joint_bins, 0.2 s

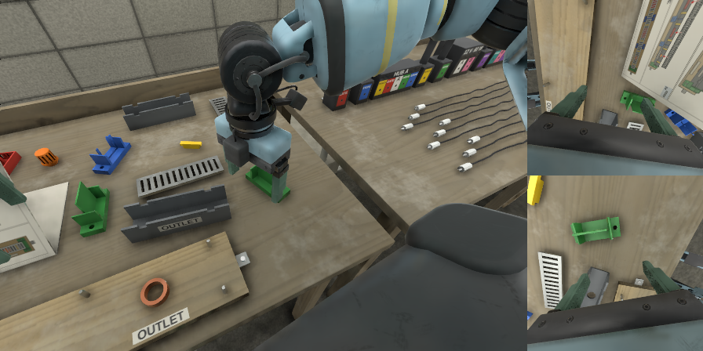R joints 150 38 -115 116 -72 75 -40, 453 -163 101, 0 0 -100, -94 -35 0, 94. L joints 136 38 -96 96 101 -92 142, 536 194 129, 0 0 -100, 100 -10 0, 95. Torso joints 346. Base. Head -30 48. Camera 204 -39 425, 58 -33 -74, -50 -87 0

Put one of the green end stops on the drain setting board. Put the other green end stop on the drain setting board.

128 128 128 129 128 128 129 217 128 129 128 129 128 128 128 220 128 165 119 117 128 128
